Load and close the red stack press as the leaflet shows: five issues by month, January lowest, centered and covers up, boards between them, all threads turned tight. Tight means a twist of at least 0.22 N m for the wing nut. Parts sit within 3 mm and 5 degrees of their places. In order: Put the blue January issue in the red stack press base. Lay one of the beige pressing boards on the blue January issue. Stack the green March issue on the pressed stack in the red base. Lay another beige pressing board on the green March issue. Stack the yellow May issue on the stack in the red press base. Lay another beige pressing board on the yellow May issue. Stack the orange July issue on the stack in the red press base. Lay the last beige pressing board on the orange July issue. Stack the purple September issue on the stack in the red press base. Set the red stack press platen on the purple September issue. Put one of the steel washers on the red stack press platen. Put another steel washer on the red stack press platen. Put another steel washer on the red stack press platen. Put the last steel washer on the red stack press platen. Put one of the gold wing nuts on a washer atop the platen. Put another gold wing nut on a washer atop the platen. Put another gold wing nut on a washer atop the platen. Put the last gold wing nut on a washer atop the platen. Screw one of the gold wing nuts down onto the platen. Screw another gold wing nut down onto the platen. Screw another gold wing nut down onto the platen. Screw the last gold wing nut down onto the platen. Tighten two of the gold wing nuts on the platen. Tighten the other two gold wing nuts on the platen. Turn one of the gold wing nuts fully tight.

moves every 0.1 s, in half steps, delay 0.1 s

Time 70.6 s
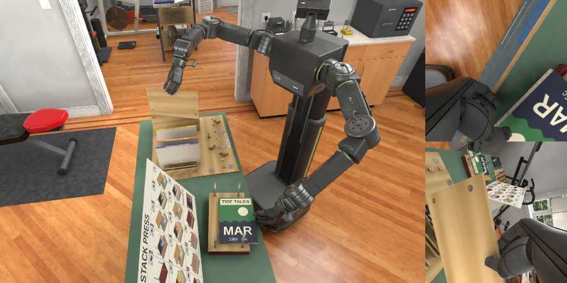C542 R452656507451587493516501401000t515533604i516547605m502543605r490541601l476542592e498616601 L541717382408536514463407500030t513482604i518440605m504440605r490438602l477437592e625640415

Rt497523489
hold
L503498501
hold
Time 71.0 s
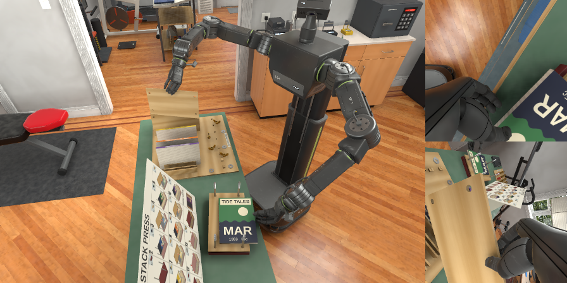C542 R452656507450587493516501401000t514533604i516547605m502543605r490541601l476542592e498616601 L541717382408536514463407500030t513482604i518440605m504440605r490438602l477437592e625640415

hold
L503490498
Rt496523488m502491495r501499500 L502482496502502499500
L502472492
L499468491502502499500
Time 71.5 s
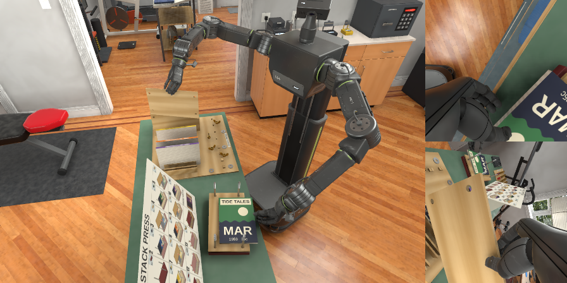C542 R452656507450587493516501401000t514533604i516547605m501543605r490542601l476542592e498616601 L541716382408536514463407500030t513482604i518440605m504440605r490438602l477437592e625640415

L493474493
L483482497500502500500
L471492502
Rt496522489r500498499 L462496504
